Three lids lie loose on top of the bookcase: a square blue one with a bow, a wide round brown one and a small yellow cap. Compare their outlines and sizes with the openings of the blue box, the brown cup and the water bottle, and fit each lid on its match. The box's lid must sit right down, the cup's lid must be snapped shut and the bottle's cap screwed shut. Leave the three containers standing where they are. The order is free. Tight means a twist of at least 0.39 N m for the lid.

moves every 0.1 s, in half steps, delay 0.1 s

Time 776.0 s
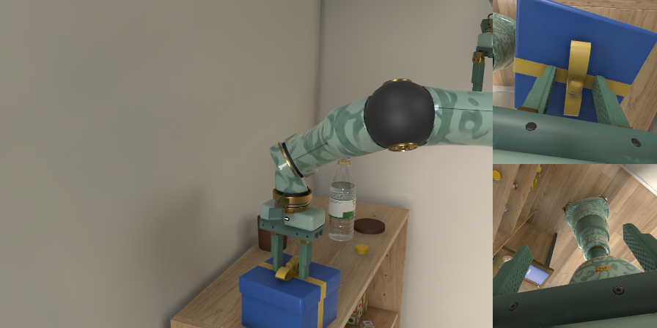C516 R638557578501600499594500533110e709512575 L521629506501600500419501558045e550541448

L500486500
L501468502500502500500
L512444518501514504500
L526432536500528506503
L542444561499540510500
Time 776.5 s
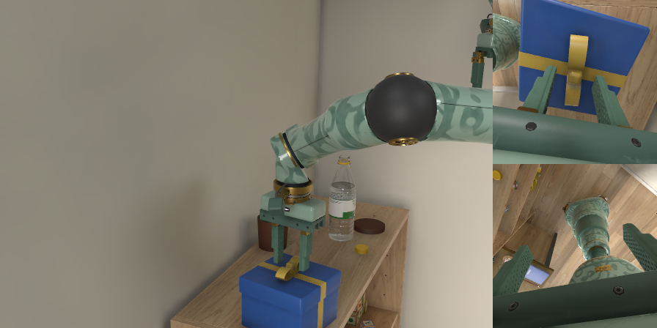C516 R638557578501600499594500533110e709512574 L523619509499600501425499566045e551538447

L557468583499548510505
L562494595499548510500
L562510597499542510500e485624556
L562520597499538510500e495630575
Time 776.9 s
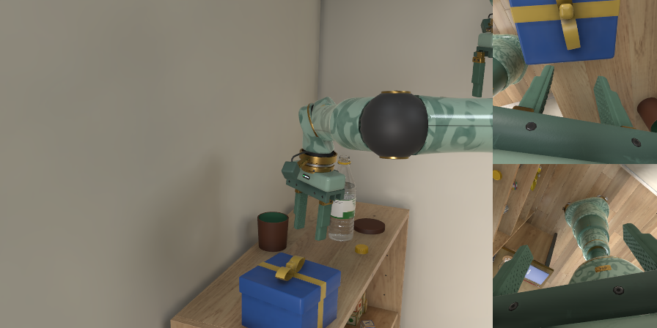C516 R638557578501600499594500533110e709512575 L534616525492600501448495585050e548555454

L564526597499536510504
L564532595497534510500
L564534595497534510500
L563538593497532510500
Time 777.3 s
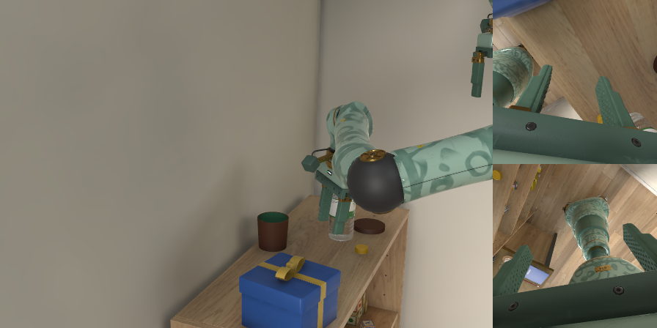C516 R638557578501600499594500533110e709512574 L547621545486599503472493596054e550576474

L561540590497532510504
L561540590497534510500
L561542590495534511500
L561544590495536511500
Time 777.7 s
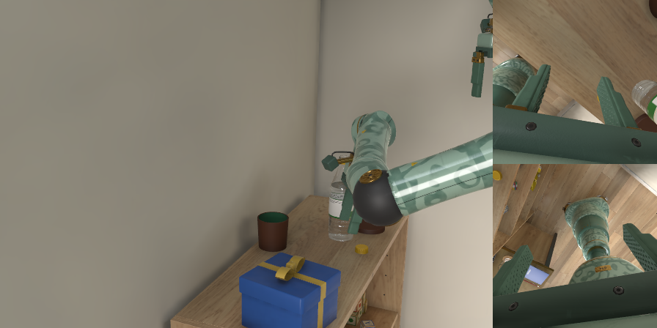C516 R638557578501600499594500533110e709512574 L561630567479598504499495600058e559587494

L560542586495536511500
L550532571496530509500
L536522551496524507500
L518514525499514504500
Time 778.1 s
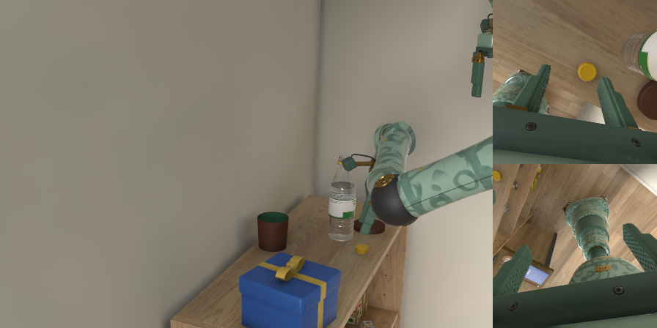C516 R638557578501600499594500533110e709512574 L571637581474596505520500598058e569592509

hold
L501502498
hold
L500502500
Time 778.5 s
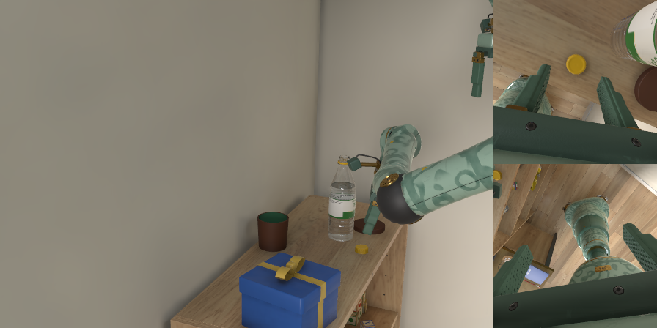C516 R638557578501600499594500533110e709512575 L572638583474596506524500597058e570593509

L498512501
L496524501
L495538503
L495546505
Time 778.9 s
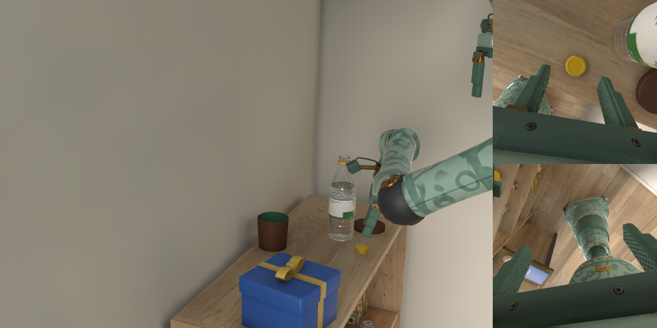C516 R638557578501600499594500533110e709512575 L572641584474596506524500597058e571594509

L493546504
L493540502
L494528500
L496520501
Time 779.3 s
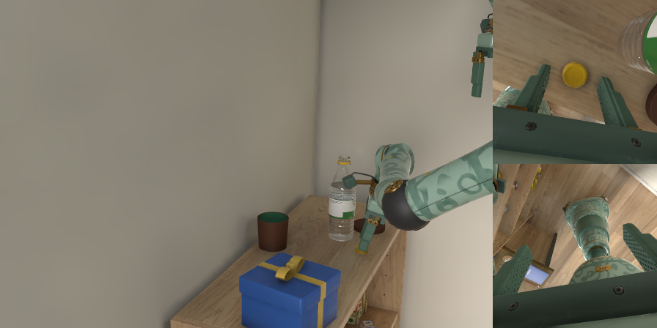C516 R638557578501600499594500533110e709512575 L570651585474596506524500597058e573596509

L498512501
L498506499
hold
L501500498
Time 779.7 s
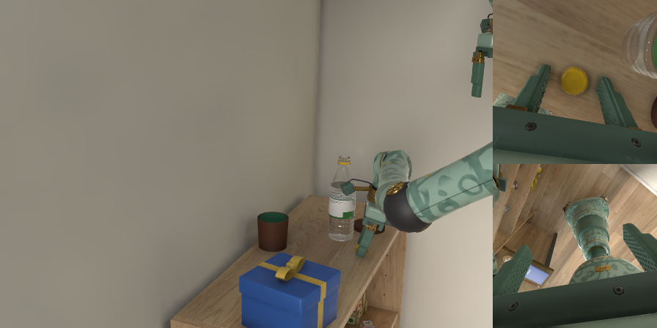C516 R638557578501600499594500533110e709512575 L570653585474596507524500597058e574597509

L501500498499500502460
L501500498500500500460
L500500500500500500460
L500500500500500500490
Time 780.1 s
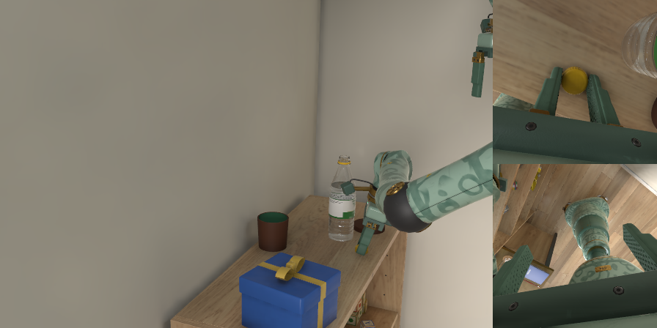C516 R638557578501600499594500533110e709512575 L570653585473596506524500597030e574597509

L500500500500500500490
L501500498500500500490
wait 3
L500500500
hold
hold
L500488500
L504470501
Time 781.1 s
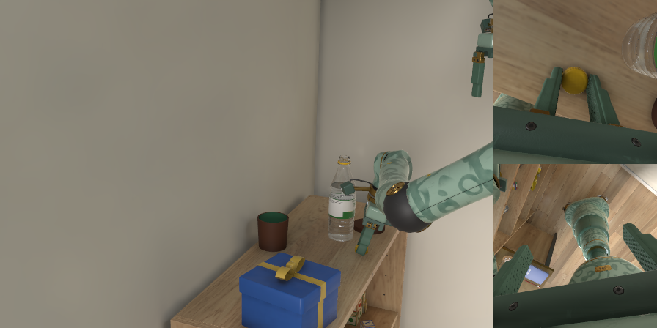C516 R638557578501600499594500533110e709512575 L570652585473596506524500597030e574597509

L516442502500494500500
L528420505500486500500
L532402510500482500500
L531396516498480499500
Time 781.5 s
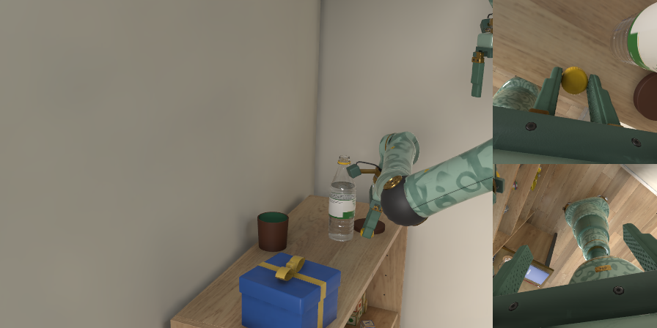C516 R638557578501600499594500533110e709512575 L574637586473596505516499599031e573593513

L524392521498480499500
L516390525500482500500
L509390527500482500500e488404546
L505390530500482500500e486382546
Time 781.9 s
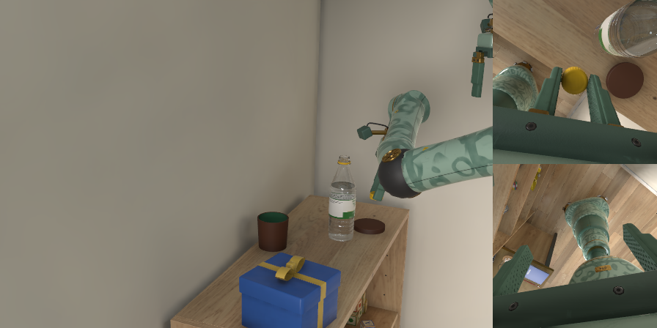C516 R638557578501600499594500533110e709512575 L578615591472596501503500600031e572578523

L493392533501480498500e497384545
L488398538501478498500e514398543
L469416550501474498500e535414548
L454438556500470500500
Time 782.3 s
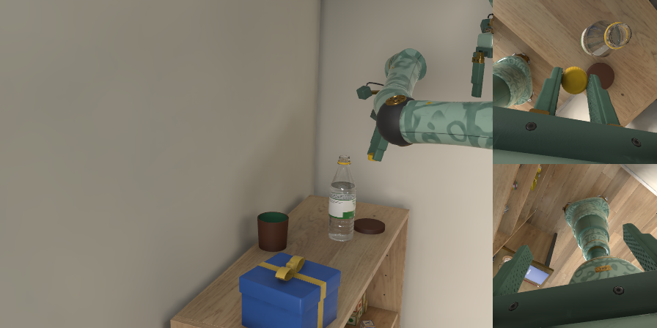C516 R638557578501600499594500533110e709512575 L574595599473596496487501599030e575557532

L454478548502474501500
L463512532501484502500
L476518514501492502500
L491508504
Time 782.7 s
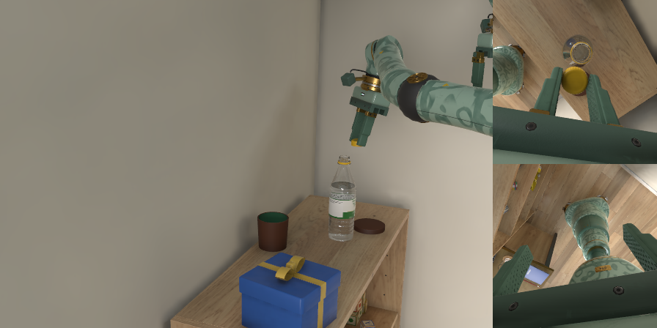C516 R638557578501600499594500533110e709512574 L567593607474596492473501596030e585552540

hold
hold
hold
hold
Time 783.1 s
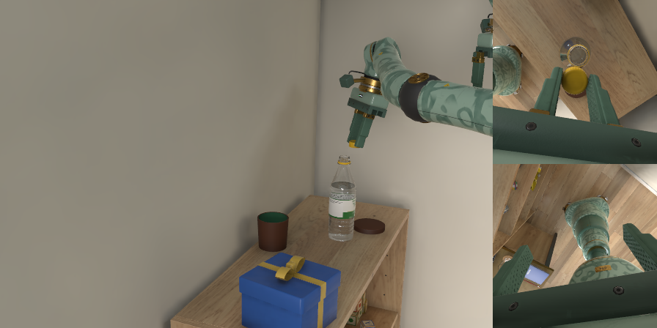C516 R638557578501600499594500533110e709512574 L567593607474596492473500596030e585552539

L490504497
L479510494
L471516492
L469520492
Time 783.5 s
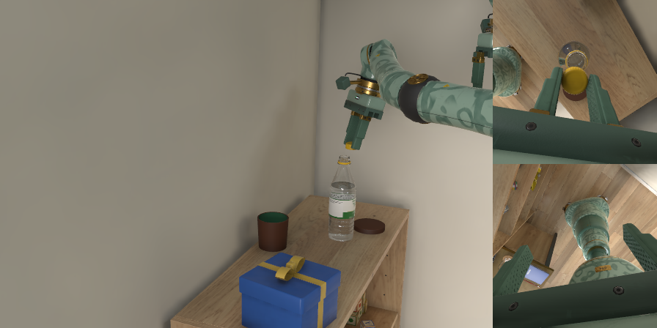C516 R638557578501600499594500533110e709512575 L563596606474596492473500596030e584553539

L477520494
L490518497
L500516500
L502516501
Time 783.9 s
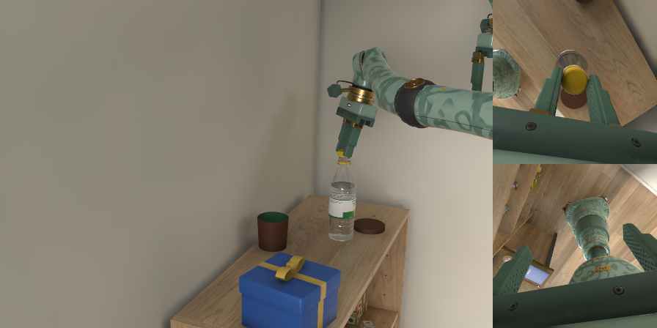C516 R638557578501600499594500533110e709512575 L560600606474596492473500596030e583555538

L502514501
L500514500
hold
L500506500502500501500
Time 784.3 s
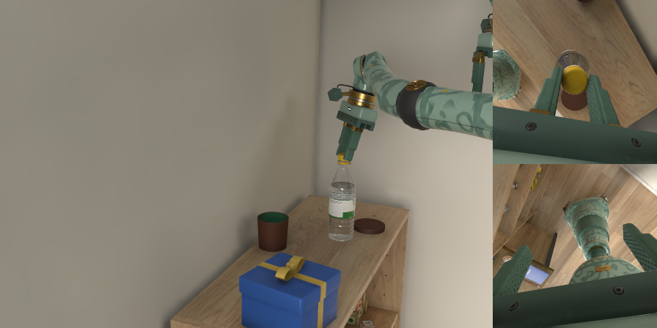C516 R638557578501600499594500533110e709512575 L560601606473596492473501596030e584555539

hold
hold
L500496500
L502484501
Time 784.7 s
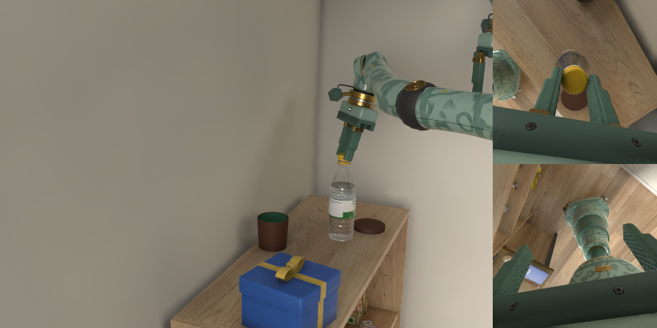C516 R638557578501600499594500533110e709512575 L560601605473596492473501596030e583556538

L513464505
L527452507
L539468508
L539490508
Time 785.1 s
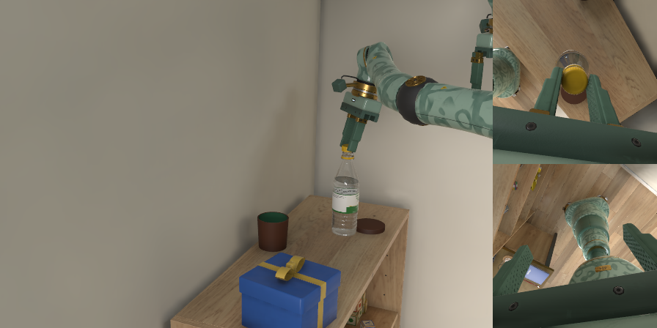C516 R638557578501600499594500533110e709512574 L565594607473596493473500596030e585552539

L523504506
hold
L498502499
hold
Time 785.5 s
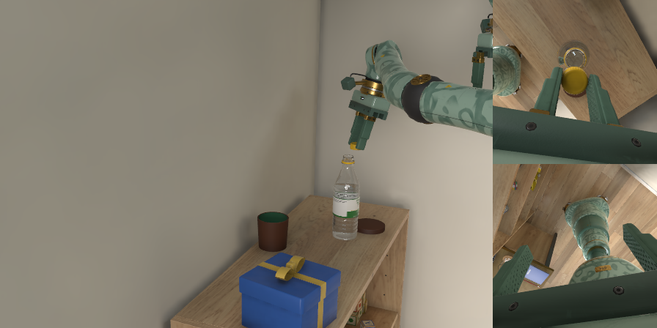C516 R638557578501600499594500533110e709512575 L567595608473596492473500596030e587553540

hold
hold
hold
L501498498
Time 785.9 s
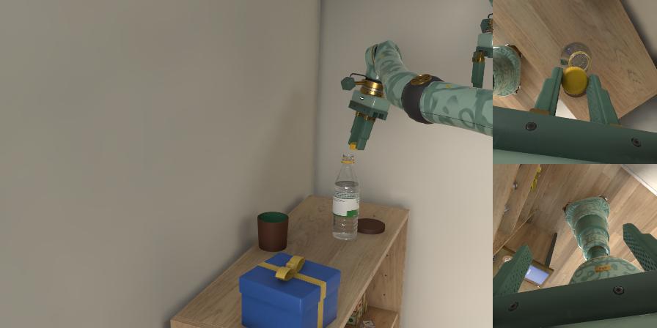C516 R638557578501600499594500533110e709512574 L567595608473596492473500596030e587553540

hold
hold
hold
hold
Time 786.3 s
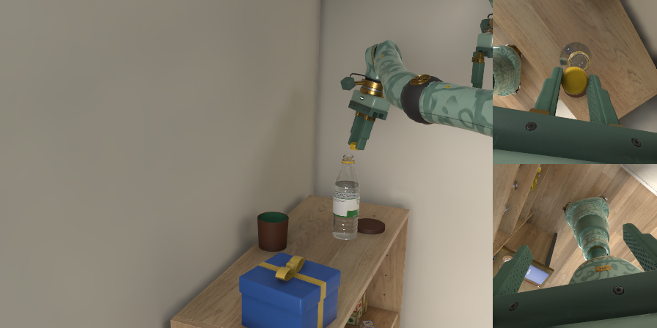C516 R638557578501600499594500533110e709512575 L567595608473596492473500596030e586553540

L490506499
L480516499
L478522498
L484524500
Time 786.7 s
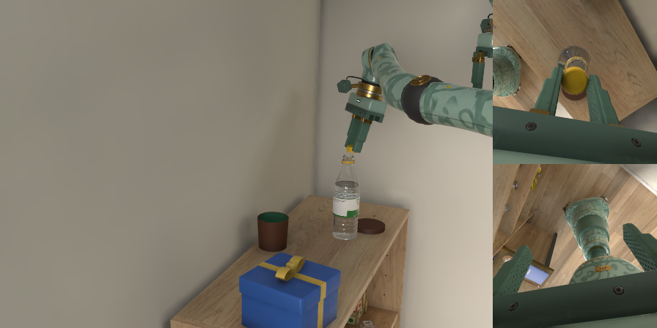C516 R638557578501600499594500533110e709512574 L564598608474596492473500596030e587554540

L492524500
L498522499
L501524498
L498528499
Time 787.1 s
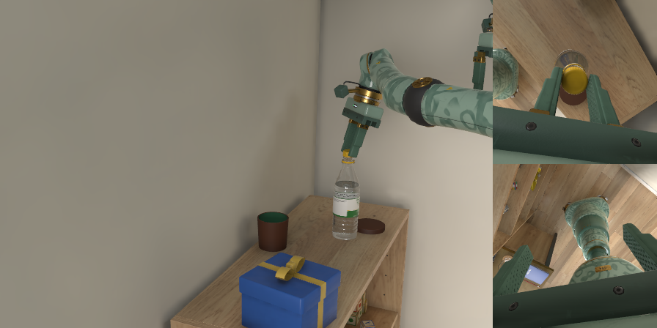C516 R638557577500600499594500533110e709512575 L563600608471596493473499596031e587555540

hold
hold
hold
L499508498
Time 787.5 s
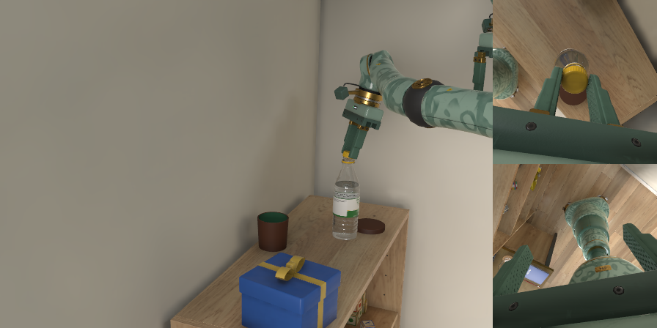C516 R638557578500600499594500533110e709512575 L564601608473596493473499596030e587555540

L499494498
L502472499
L512448495499500502500
L533450477
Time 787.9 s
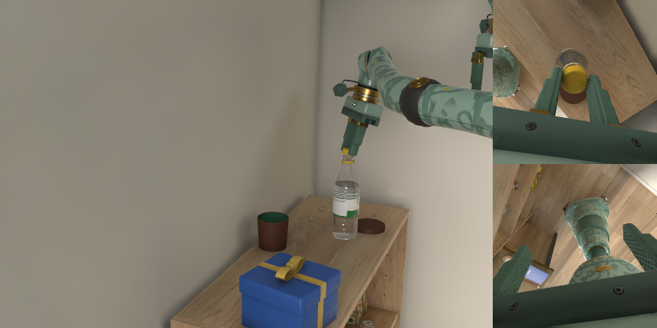C516 R638557578501600499594500533110e709512575 L565594607473596493473500596030e586553540

L547470463500500500500e451506467
L543502462e456514470
L530522471
L519522484
